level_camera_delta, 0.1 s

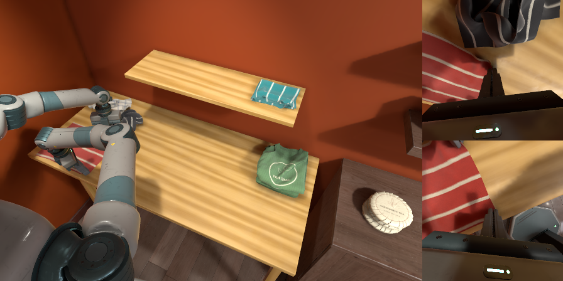R -552 967 685, 16 98 12, 56 1 -83, 3. L -476 968 873, 1 99 -15, 99 1 14, 2. Base. Camera 983, 1 74 67, 100 -2 0

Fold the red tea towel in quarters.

R499503503500500500497 L499503499500500500498 B500500500
